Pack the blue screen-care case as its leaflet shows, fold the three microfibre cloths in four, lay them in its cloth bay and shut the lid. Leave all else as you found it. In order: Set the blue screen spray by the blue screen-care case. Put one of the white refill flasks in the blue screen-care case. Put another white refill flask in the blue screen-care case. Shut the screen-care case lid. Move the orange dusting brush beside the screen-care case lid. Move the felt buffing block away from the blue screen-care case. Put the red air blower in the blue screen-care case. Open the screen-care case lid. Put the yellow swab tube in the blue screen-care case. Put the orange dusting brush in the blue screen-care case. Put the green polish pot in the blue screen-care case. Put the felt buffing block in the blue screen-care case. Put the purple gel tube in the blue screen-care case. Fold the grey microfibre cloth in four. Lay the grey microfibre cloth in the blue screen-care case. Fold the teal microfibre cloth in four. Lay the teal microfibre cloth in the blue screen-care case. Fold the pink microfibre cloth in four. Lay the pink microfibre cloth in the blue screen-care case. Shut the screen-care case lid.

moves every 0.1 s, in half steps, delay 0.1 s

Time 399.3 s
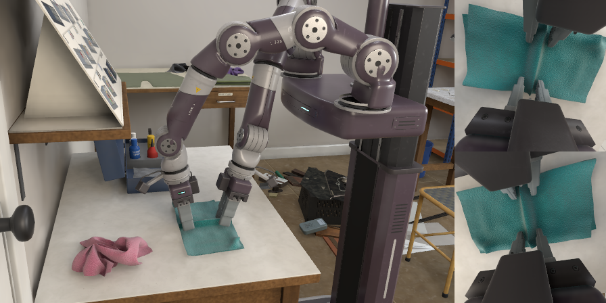C520 R503642503471595493475500597026e535528540 L481642498519598505525500403026e507527497

L502502500500500500500
hold
hold
R501504504500500500493 L502502502500500500491
L502502502500500500491
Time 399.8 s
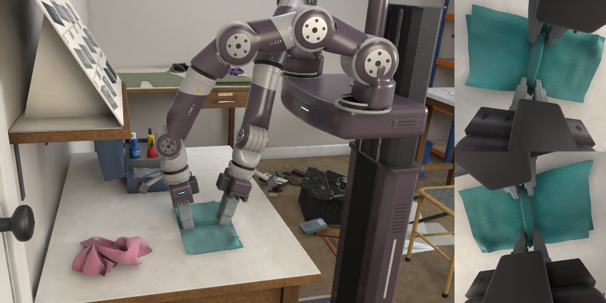C520 R503642503471595493475500597017e535528540 L481642498519598505525500403017e507528497

L502502500500500500491
hold
hold
R502504502 L502502502500500500497
R502504502500500500495 L502502502500500500495
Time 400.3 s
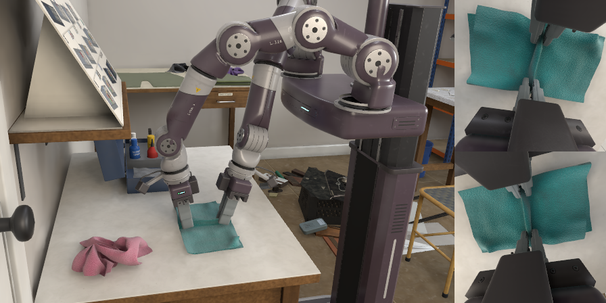C520 R503642503471595493475500597010e535528540 L481642497519598505525500403008e507527497

R502504502500500500495 L502502502500500500495
hold
L504504501
hold
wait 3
R502492502 L504492503
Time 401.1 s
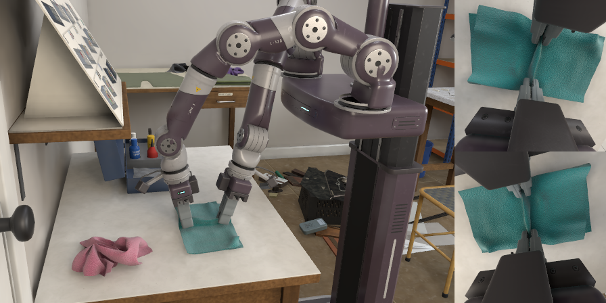C520 R503642503471595493475500597007e535528540 L480642498518598505525501403006e508527497

R502480502 L504482503
R502472502 L502476502
R502472502 L502472500
R502472502 L502470500
R502472502 L502472502498500498490
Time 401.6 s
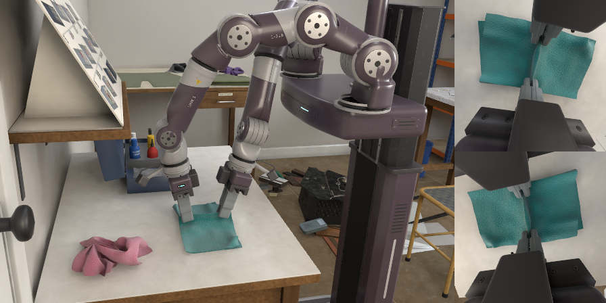C520 R503637503471595493475500597007e536524541 L481637497519598505525500403004e508523497

R502472502 L502472502
R502474502 L502474502500500500500
R502482500 L502482500
R502494502
hold
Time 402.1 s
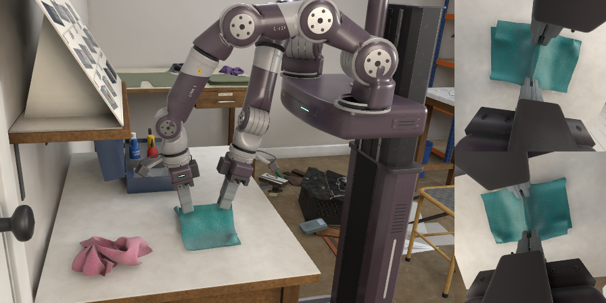C520 R503631503471595493475500597007e536518542 L481631498519598505524500403004e509518497

hold
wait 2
L502498502
R500498500
hold
hold
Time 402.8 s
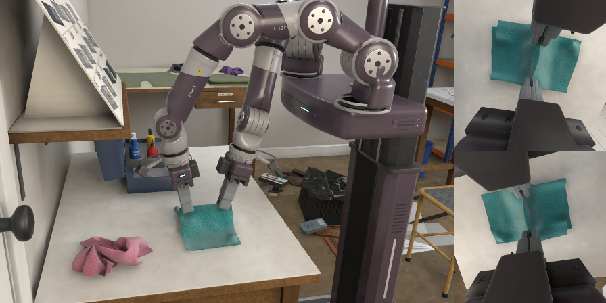C520 R502631503471595493475500597007e536518542 L481631498519598505524500403004e509518497

R502500502
hold
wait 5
R504480503500498500500 L504480503500498500500
R505462505 L506462503500496500500
R507452507500496500500 L508452503500494500500
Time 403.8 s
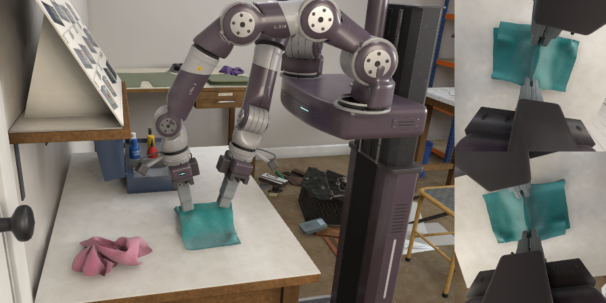C520 R503629503471595492474500597007e536517542 L481629498519598505525500403004e510516497

R507454507500496500500 L508452503
R507454507500496500500 L508452503500496500500
R505454507500494500500 L508454503500494498500
R505452511500490500500 L508452503500490498500
R506450515500486500500 L510450503500484500500
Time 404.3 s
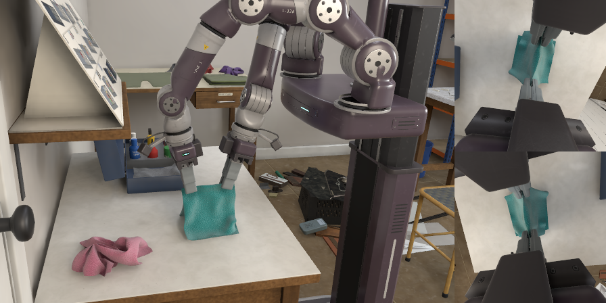C520 R504617504471595491470500595007e538506546 L483617498519598506530500405004e513506497

R506448519500482500500 L511448506500480500500
R505448523500478500500 L511448506500478500500
R503450525502478500500 L509450507500478498500
R498456528502478500500 L507454511500476498500
R492466533500476500500 L502464516500474500500
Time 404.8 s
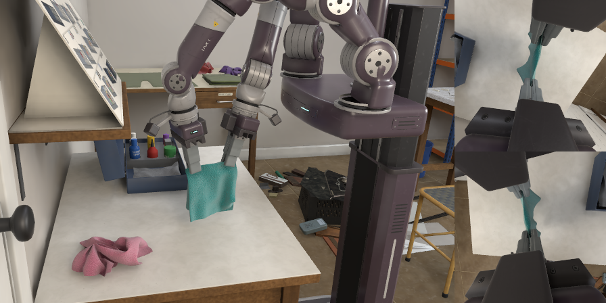C520 R505603510474595485451500587007e539491554 L485602499517598510549500413004e520493497

R485474538500472502500 L497474522500472502500
R478482544501470504500 L492482527499470504500
R474488547501470504500 L488488529499470504500
R471492551501470504500 L486492530499470504500
R469494550501470506500 L486492532499470504500
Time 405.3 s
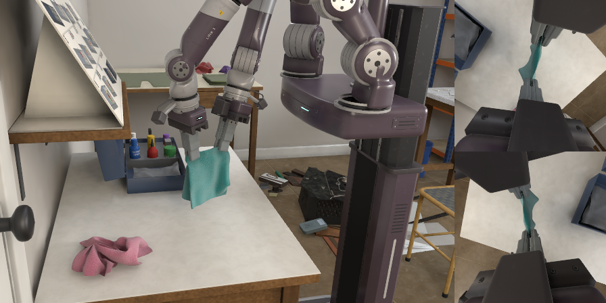C520 R499598520476595479432499573006e536484560 L483598505512598513568501427004e522490499

R469494550501470506500 L487492535501468504500
R469492550501470504500 L489492535501468504500
R467492548501470504500 L489494535501470504500
R465494548501470504500 L487494535501470504500
R465494548501470506490 L489492537501470504500
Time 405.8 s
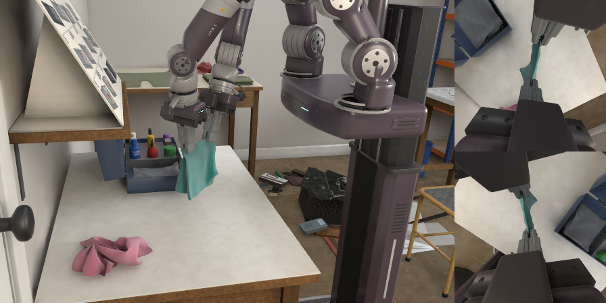C520 R491597533480594473414496551004e525478564 L479597514505599516586504449003e523489503

R468492546501470506500 L489492537501468504500
R468492546503470506500 L491492537501468504500
R466494546503470504500 L489492537501470506500
R464496546503474506500 L485494540503474508500
R463496548503478508500 L480496544503478508500
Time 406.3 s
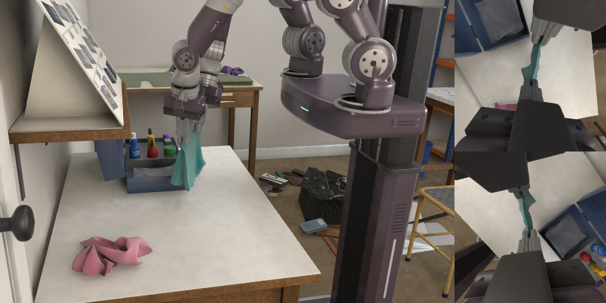C520 R481596545484594469404492525004e514476573 L476595524496599516596509475003e524487508

R461496549505480509500 L476496547501480508500
R459498551505482511500 L473498549501480510500
R457498551507484511500 L474498547500482512500
R459498549507484511500 L474498547500482512500
R459498549507482511500 L473498549503482510500
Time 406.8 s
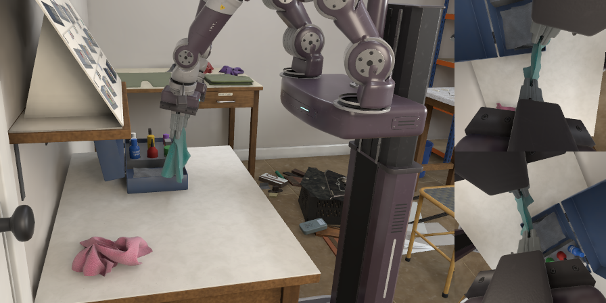C520 R470595559482593469402483508004e509477582 L469595536484598515598517492003e524488515

R459498549507482511500 L471498549503482510500
R457498549506484513500 L471496549502484512500
R459498549506484513500 L473498549502484512500
R459498547507484511500 L473498549502482512500
R459498547509486511500 L474498547503482510500
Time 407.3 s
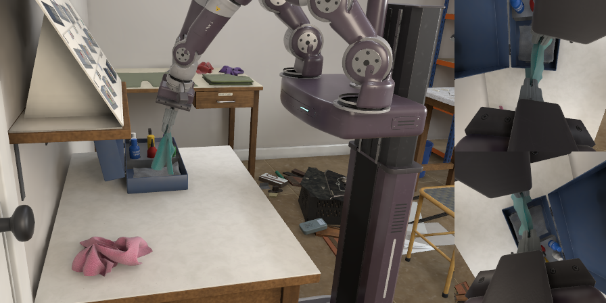C520 R459595572477593471404473491004e505480590 L461595550473595513596526508003e524491523

R458500543508486513500 L472500543505482511500
R457502535506486513500 L469502536504484513500
R461504521504490513500 L469506524502490514500
R464508511502496514500 L470508510500494514500
R466510499500498516500 L470512498498498514500
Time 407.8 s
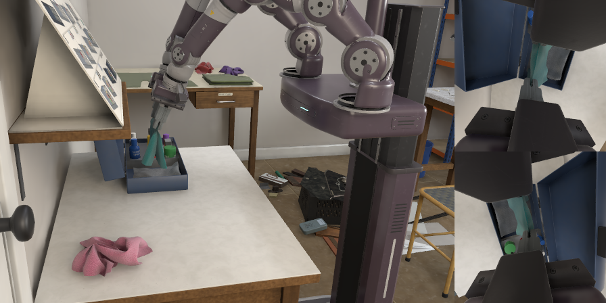C520 R447597581471591472409464479004e501483596 L452596559461592511591536521003e522497530

R467512494498500514500 L469514494496500514500
R467514492496500514500 L467516490496500514500
R465516491496500514500 L465516487498500514500
R465514491498500516500 L465516489498500514500
R469512490498500514500 L469514490496498514500
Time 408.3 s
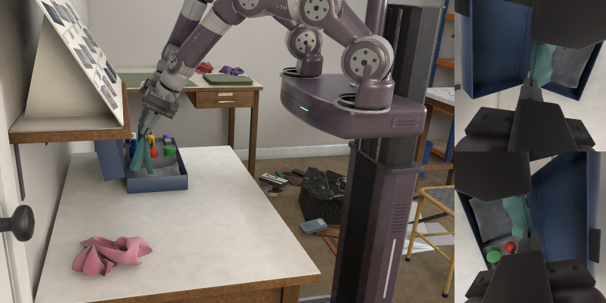C520 R438601580460587470414453480004e497490596 L443601558451587509586547520003e519504531

R481506493 L481508491
R494500497499500504500 L495500495499500504500
hold
hold
hold
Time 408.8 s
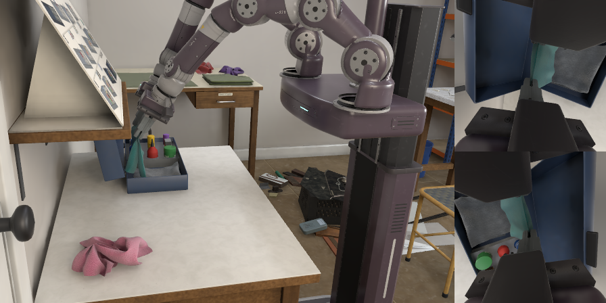C520 R434603579456584469416449480004e496494596 L439603557447584508584551520003e519509531

hold
R503498496 L503498494
L503498492
R503496496
hold
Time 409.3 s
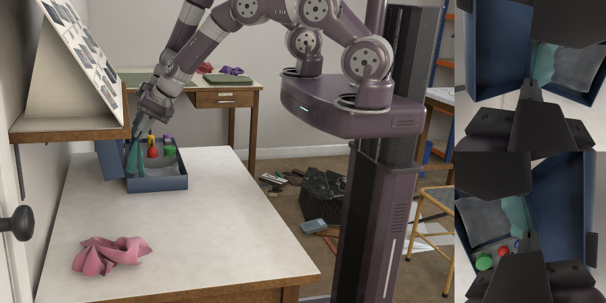C520 R434603578456584469416449480004e496494596 L439603557447584508584551520003e518509531

hold
hold
hold
hold
hold
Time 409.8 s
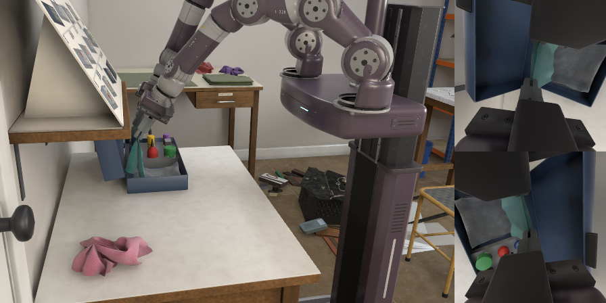C520 R434603578456584469416449480004e496494596 L439603556447584508584551520003e518509530

hold
hold
hold
hold
hold
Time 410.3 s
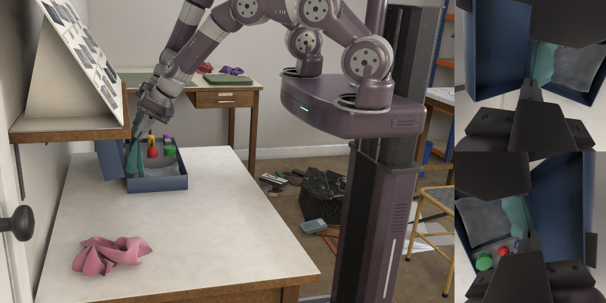C520 R434603578456584469416449480004e496494596 L439603556447584508584551520003e518509530

hold
hold
hold
hold
R492502497499500504500 L493504495499500504500
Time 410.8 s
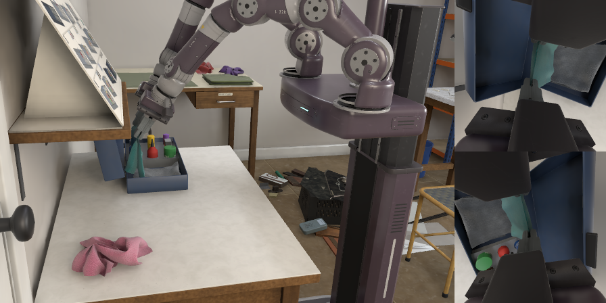C520 R434603578456584469416449480004e496494596 L439603556447584508584551520003e518509530

R482508496499500506500 L483508494499500506500
R477512493499502508500 L477510491499498508500
R477510493499502508500 L477510491497500508500
R484510496 L483512494
R492514497 L491512495
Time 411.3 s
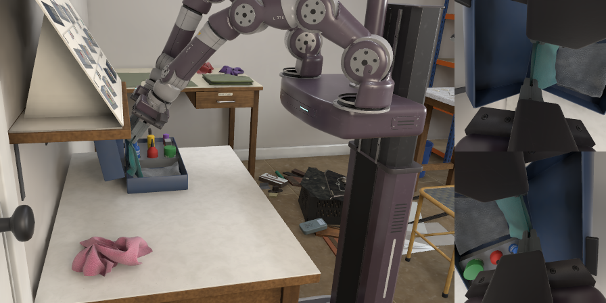C520 R429606577452582468419445481004e494498595 L434606555443582507581555519003e517514530

R498518500 L498516498
R502518500502500498500 L504518499500498498500
R514518504503500492500 L516520502503498492500
R526518505504500488500 L526520503504500488500
R533520506504500486500 L532520504504500486500
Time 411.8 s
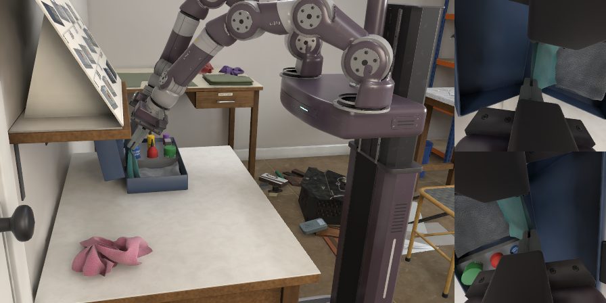C520 R430611577455584469417448481004e492502595 L435611555446584508583552520003e515517530

R533518506504500486500 L534518504504500486500
R533518506504500486500 L536518505504500486500
R533520506504500486500 L536520505502500486500
R533522506504500486500 L535522507502500484500
R535524507504500484500 L535522507504500484500
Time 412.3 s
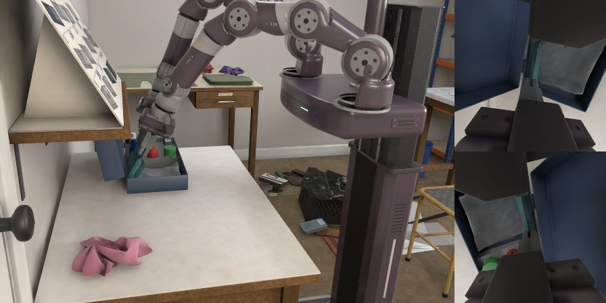C520 R438616579466589471411459479004e490503595 L443616557457590510589541521003e514516532

R535524507504500484500 L535524507504500484500
R537526507504500484500 L536524505504500484500
R537526507504500484500 L538524505504500482500
R535524507504500482500 L535524507504500484500
R535524507506500483500 L533524506504500484500
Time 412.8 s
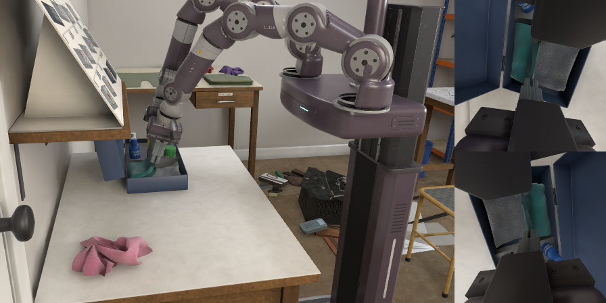C520 R446623581479594474406473478004e488505596 L452623559470594513594527522003e513518532

R535524507506500485500 L534524504504500484500
R532522504504500486500 L532520504504500484500
R530520504504500486500 L530518504504500484500
R529520506504500484500 L528520504504500484500
R529520506504500484500 L526520503504500486500
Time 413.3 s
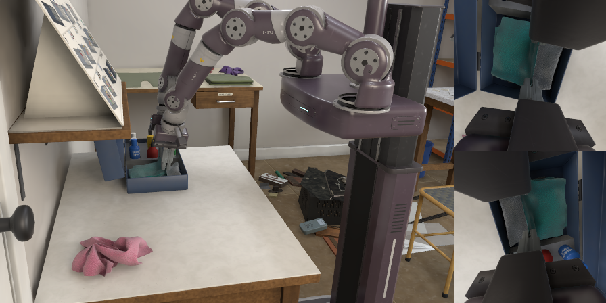C520 R454630583492597478403487477004e486509596 L459630561483597516597513523003e512522533

R527520506504500484500 L526518503504500486500
R527518506504500486500 L528518504504500484500
R528518504504500486500 L528518504504500484500
R526516505504500486500 L526518503504500486500
R518510502 L518510502
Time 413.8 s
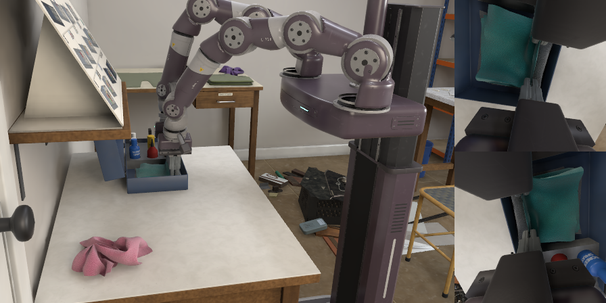C520 R461635584505598480403500477004e484513596 L466635563496598520597499523003e511527533

hold
hold
hold
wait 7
R502500500500500500514 L502498498500500498514
hold
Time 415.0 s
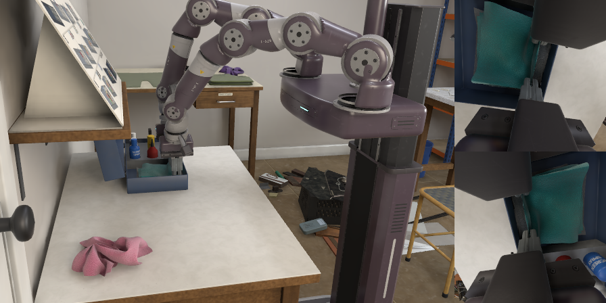C520 R462636585507598481403503477004e484515595 L467636563498598520597497523003e511528533

L502498498500500500500
hold
R504496499
R506496499 L504496499
R506492499 L506492501
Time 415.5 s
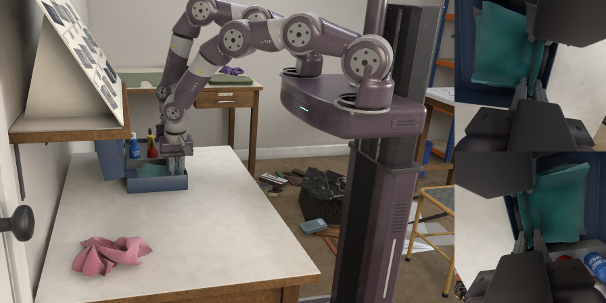C520 R462636585507598481403503477018e484515596 L467636563499598520597497523017e511528532

R506482499500500500503 L506482501500500500503
R506468499500500500504 L506470499500500500504
R504454501 L504456499
R504446499502500500504 L502446498500500500504
R500442498 L500440498
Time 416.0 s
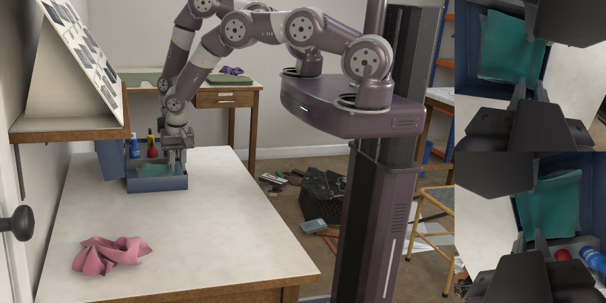C520 R463629585507598481403503477026e485509596 L468629563498598520597497523025e512523532

R498450498 L500450498
L500474498
R502492498
hold
L502498498
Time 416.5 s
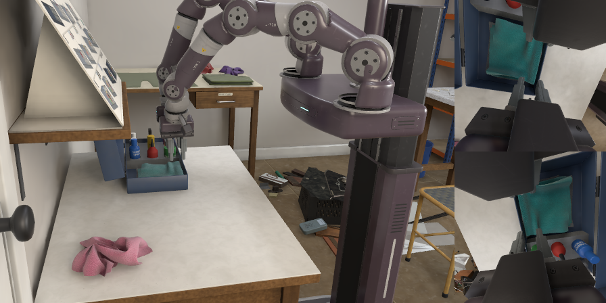C520 R462621585507598481403503477026e488502595 L467621563499598520597497523025e513515532

R504496499498500502503 L506490487497498504503
R506490497493500505500 L509478459492494511500
R510486497491500509500 L512468437487490519503
R510484497491498509500 L516468427483490520500
R510484497491498509500 L516472423486490516500
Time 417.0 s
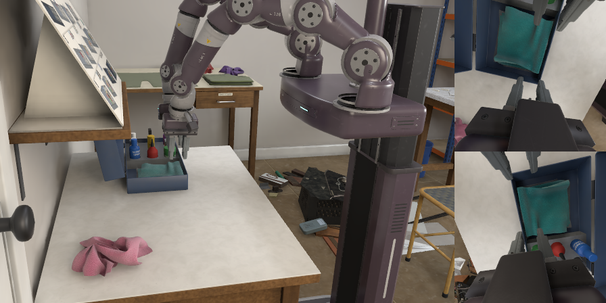C520 R463620585503597477403498477029e489500597 L469617554489598514596507527030e516508530

R508484497489500509500 L512482421490488511500
R508484497489500511504 L511492415493486505500
R510486497490500511500 L512500411496486501500
R510484497491500509500 L512504409496486501500
R508482497491498509500 L512506409496486499500
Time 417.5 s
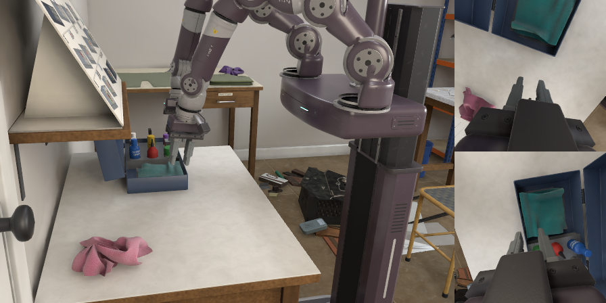C520 R465616584495595468403487477033e492496600 L472614532481598505591516537030e518499521

R509484495491498509503 L512508411498486500500
R509484495491500509500 L510508411498488500500
R509482495491500507500 L510506409498488500500
R509480495492498503500 L510506409498486502500
R509480493490498503503 L510508411496486501500
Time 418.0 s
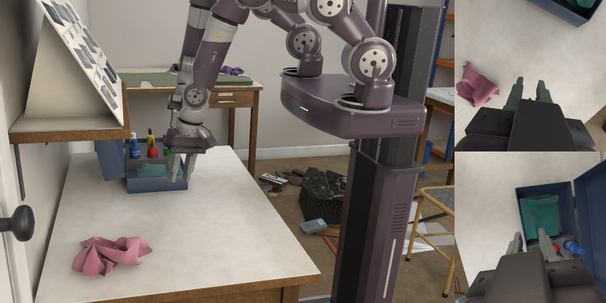C520 R467612583489591460405479478036e495493604 L474616509481598502586516548030e517498507

R509482493490498503500 L508510410496486499500
R509482493492496503500 L505514416498488500500
R507480493492498501500 L501516430498492500500
R507480493492498501503 L498520441496496499500
R507480493492498503500 L495522447
